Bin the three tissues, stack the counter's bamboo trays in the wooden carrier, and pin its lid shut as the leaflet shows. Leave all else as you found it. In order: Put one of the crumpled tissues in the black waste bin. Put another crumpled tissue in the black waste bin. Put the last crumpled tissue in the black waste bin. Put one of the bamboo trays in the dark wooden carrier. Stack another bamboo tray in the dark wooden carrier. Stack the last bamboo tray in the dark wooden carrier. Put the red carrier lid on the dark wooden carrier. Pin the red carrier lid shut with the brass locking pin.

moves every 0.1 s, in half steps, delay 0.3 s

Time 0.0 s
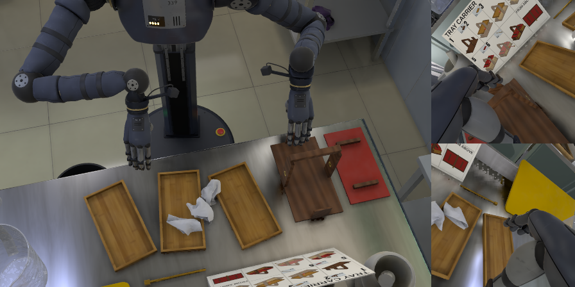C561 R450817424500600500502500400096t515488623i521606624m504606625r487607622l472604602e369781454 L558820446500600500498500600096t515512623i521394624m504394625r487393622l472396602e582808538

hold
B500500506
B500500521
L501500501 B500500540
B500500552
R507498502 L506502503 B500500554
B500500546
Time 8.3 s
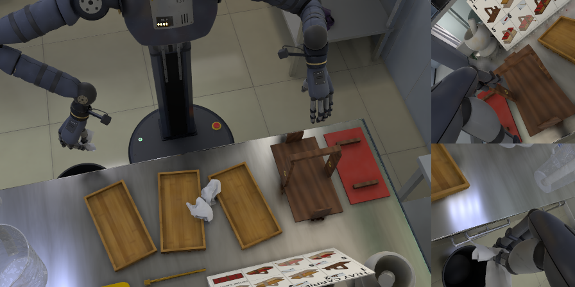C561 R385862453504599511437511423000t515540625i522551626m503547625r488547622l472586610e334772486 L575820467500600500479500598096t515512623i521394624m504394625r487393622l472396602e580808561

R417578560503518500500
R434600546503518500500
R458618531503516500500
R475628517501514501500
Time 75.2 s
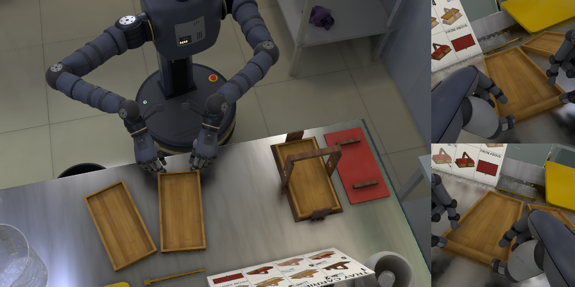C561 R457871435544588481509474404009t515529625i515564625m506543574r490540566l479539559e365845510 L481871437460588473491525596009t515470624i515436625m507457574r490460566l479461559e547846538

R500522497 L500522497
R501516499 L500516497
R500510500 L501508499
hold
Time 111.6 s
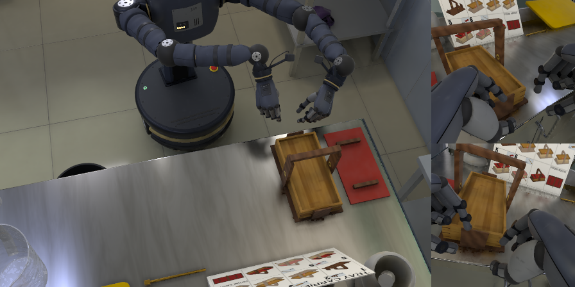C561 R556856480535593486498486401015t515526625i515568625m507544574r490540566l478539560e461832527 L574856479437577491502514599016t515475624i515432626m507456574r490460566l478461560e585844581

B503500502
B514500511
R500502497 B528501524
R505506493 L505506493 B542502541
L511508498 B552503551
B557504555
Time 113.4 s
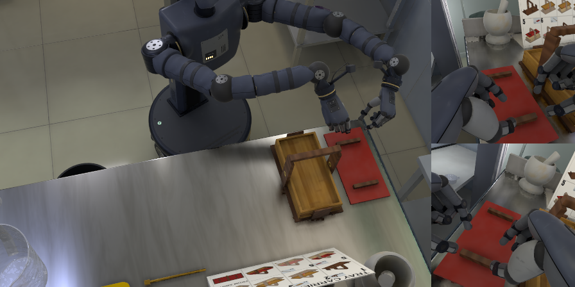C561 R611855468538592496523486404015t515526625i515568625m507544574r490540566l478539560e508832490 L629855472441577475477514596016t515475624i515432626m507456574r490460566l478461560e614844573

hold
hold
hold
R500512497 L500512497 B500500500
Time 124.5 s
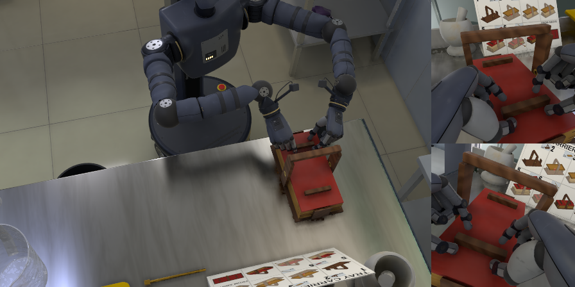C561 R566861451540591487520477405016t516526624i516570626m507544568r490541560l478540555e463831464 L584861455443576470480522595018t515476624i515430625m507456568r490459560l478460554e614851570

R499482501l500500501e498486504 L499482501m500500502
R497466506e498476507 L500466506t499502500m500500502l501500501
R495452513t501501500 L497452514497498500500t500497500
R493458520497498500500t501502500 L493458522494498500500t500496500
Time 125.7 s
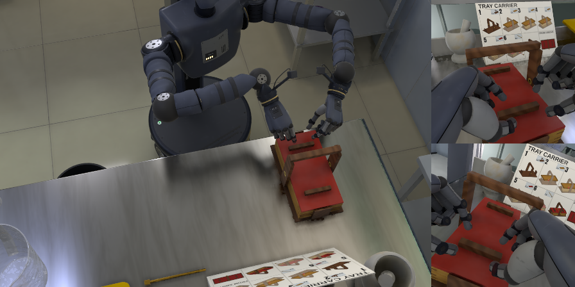C561 R565851457540590484522474406018t515524625i515570626m506544574r490540566l478539559e462825466 L583852461443575466478526594018t515476624i515430625m506456574r490460566l479461559e616846576

R501500501 L500500500
hold
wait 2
Rt500499500i500501500
Rt500492501i499510501
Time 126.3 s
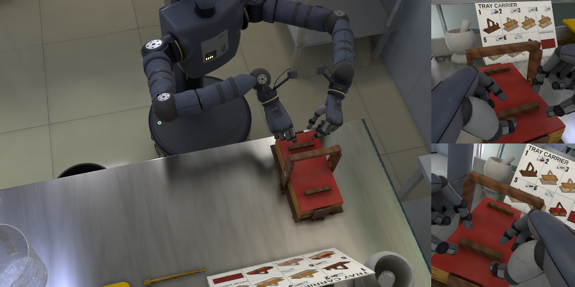C561 R565851457540590485522474406018t515524625i515570626m506544574r490540566l478539559e462825466 L583852461443575466478526594018t515476624i515430625m506456574r490460566l479461559e616846576

Rt500479501i499522501
Rt500469499i500531498
Rt500472497
Rt500482497i501515497
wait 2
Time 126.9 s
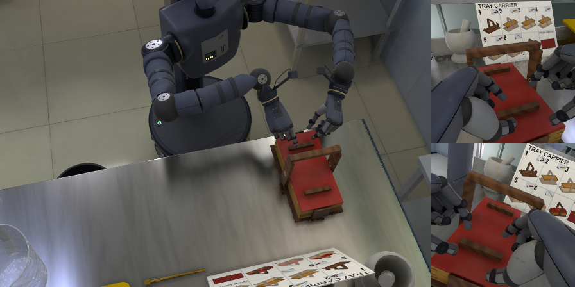C561 R565852457540590485522474406047t515506626i514591627m506544574r490540566l478539559e462825466 L583852461443575466478526594018t515476624i515430625m506456574r490460566l479461559e616846576

hold
hold
R482500501501500501500t500508502i500486502 L500500506500498500500
R463500501503500503500t500512501i500483499 L498500510
R436498501504500504500t500514501i500484497 L494500517501498499500
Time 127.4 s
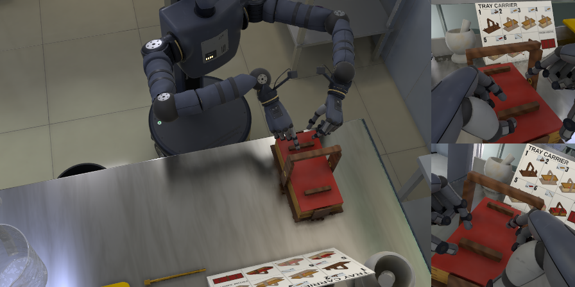C561 R565851457540590485522474406072t515488623i515606624m506544574r490540566l478539559e462825466 L583852461443575466478526594018t515476624i515430625m506456574r490460566l479461559e616846576

R414498500505500506500t500510498i500488487e422498495 L492502521
R395498501507500507500t500509492i501488484e407500498 L492504527501496499500
R385498502508502509500t501512485i501490487e399504502 L490504531503496500500
R381500500509502510500t501511484i501490494 L488502538503496500500
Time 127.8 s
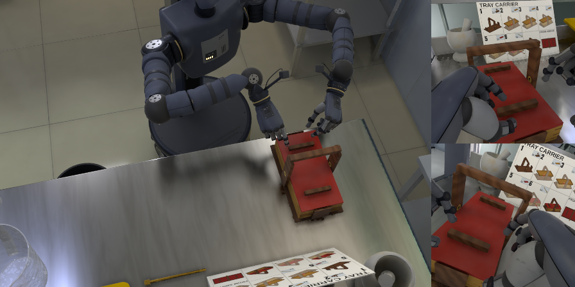C561 R555852457538592487522477405050t515501624i515587622m506544574r490540566l478539559e456825464 L582852463444575466477525594018t515476624i515430625m506456574r490460566l479461559e617845578

R381500494509500510500t501512489i501491499 L487504542504494499500
R383504479509500510500t501511495i501490500 L487506545504494499500
R389508461508500512500t501510498i501495500 L485506546503494497500
R400514437506500513500t500505500i500499500e415532526 L487506545503494497500e505486541
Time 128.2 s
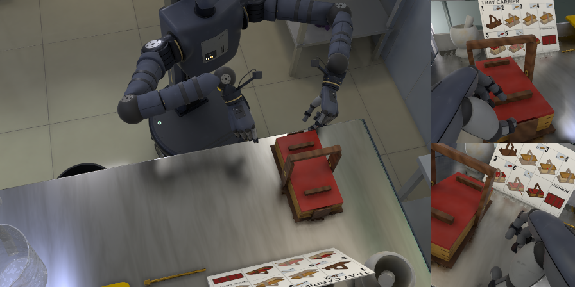C561 R530852457533594491522483404028t516515609i517573608m506544574r490540566l478539559e434826465 L580853471445576465474524594018t515476624i515430625m506456574r490460566l479461559e619844584

R412518418504500513500t500504498i501494497m500500498r500500498l500500499e431530525 L487506545504494499500
R422520403502500511500t500501500i500498500m500499500r500501500l501500500 L488504546504494499500
R430522396502500511500t500502500m500500501r500500501 L485506546504494499500
R433522394501500510500i500500501r500500501 L485506546504496499500
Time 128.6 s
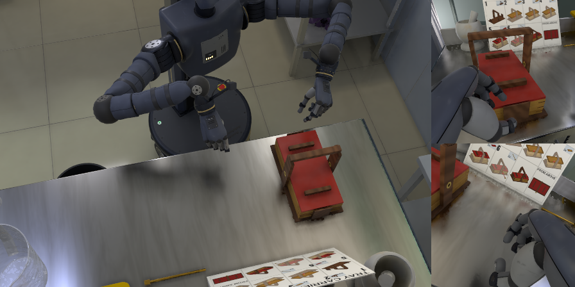C561 R506854447525597496523490403015t517525607i517567608m506544574r490540566l478539559e413834469 L577854480448578464470522593018t515476624i515430625m506456574r490460566l479461559e620842593

R433522394501500510500t501506498i501493497m500500499r500500498l500500499 L487506545504496499500
R433522396499500511500t501502500i500501500m500501500r500500499l500500501 L487504545504494499500
R433522396499498511500i500502501m500500501r500500501e494506503 L485504546504494499500
R433522394498498510500i499504502m500500501r500500501l500500501e503502497 L487504545504494499500
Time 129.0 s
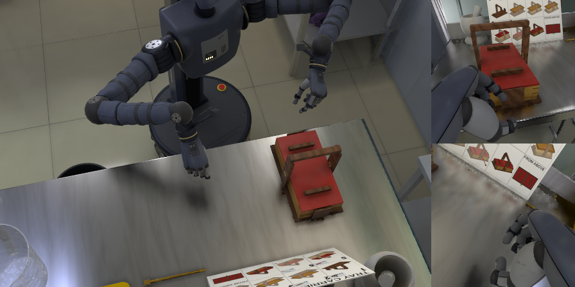C561 R493858427518598498524494403011t517527606i518564608m506543574r490540566l479539559e404840472 L574855489450579464466520592018t515476624i515430625m506456574r490460566l479461559e621841602

R433520394500500508500e513502491 L488506543
R434522395501500510500e525498486 L488506538503496500500
R437522395499500511500 L490504534503496500500
R444518405498500510500 L490502528504496499500
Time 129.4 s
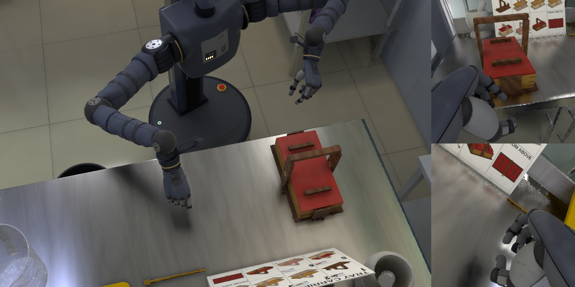C561 R476863402510600499526497404009t518530606i518564608m506544575r490540566l479539560e404842473 L571856500453581464461518591018t515476624i515430625m506456574r490460566l479461559e621840609

R450516418498500507500 L492502524
R465512440497500506500 L495502518501498499500
R478508461498500504500 L498502513
R491500481 L498500507
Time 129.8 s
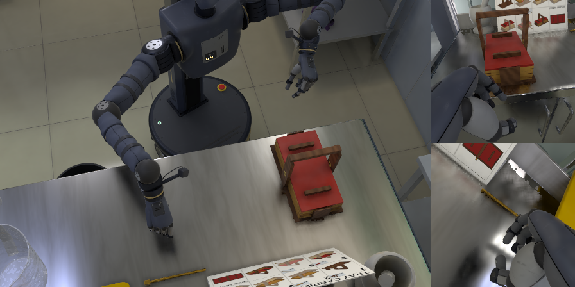C561 R462868380503600501527500404009t518529606i517565608m506543574r490540566l479539560e411842469 L569857507454582464459516590018t515476624i515430625m506456574r490460566l479461559e621841614

R499498493499500501500
hold
hold
R501500501
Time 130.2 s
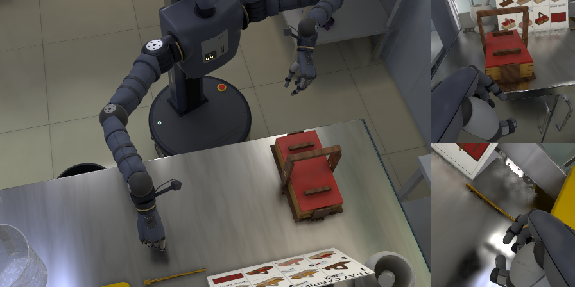C561 R457870373500600500527500404009t518529606i517565608m506543574r490540566l479539560e417842466 L569858509455582464458516589018t515476624i515430625m506456574r490460566l479461559e620841617

hold
B504500499
B516500496
B531500492
B544500489
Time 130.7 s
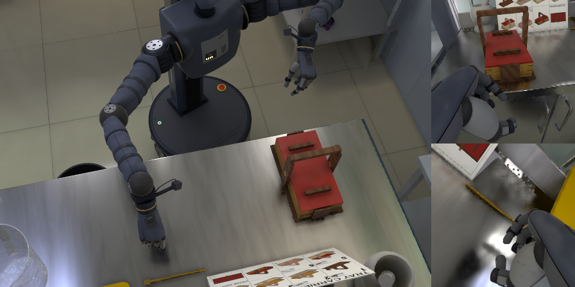C561 R457869373500600500527500404009t518529606i517565608m506543574r490540566l479539560e417842466 L568858509455582464458516589018t515476624i515430625m506456574r490460566l479461559e620841617

B551499487
B552499487
L499500501 B545500489
B533500493
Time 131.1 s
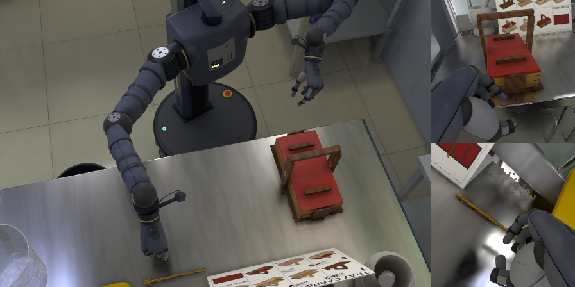C561 R461870362500600500525500403009t518529606i517565608m506543574r490540566l479539560e421842457 L575858495454582465460516590018t515476624i515430625m506456574r490460566l479461559e628841604

B517500495
hold
hold
hold
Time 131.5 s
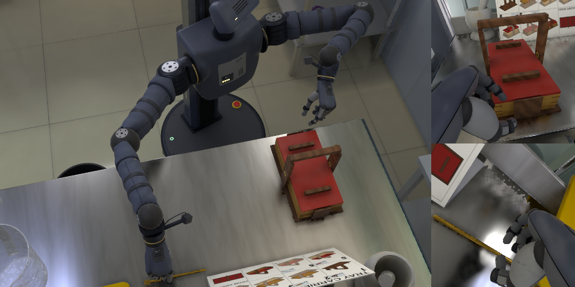C561 R464870348500600500522500402009t518529606i517565608m506543574r490540566l479539560e428842444 L582858477453582467463516592018t515476624i515430625m506456574r490460566l479461559e639841584

hold
hold
hold
hold
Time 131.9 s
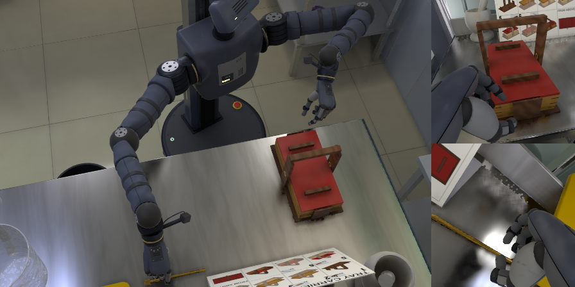C561 R463869348500600500521500402009t518529606i517565608m506543574r490540566l479539560e428842443 L582858478453582467463516592018t515476624i515430625m506456574r490460566l479461559e640841582

hold
hold
R490514492
R481528485
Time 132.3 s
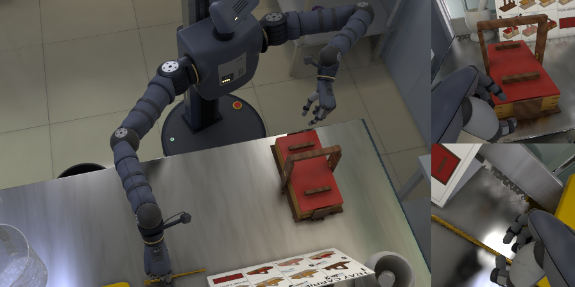C561 R463869348500600500522500402009t518529606i517565608m506543574r490540566l479539560e428842443 L582858478453582467463516592018t515476624i515430625m506456574r490460566l479461559e640841582

R475540479
R477544478500498500500
R482542484
R490536492
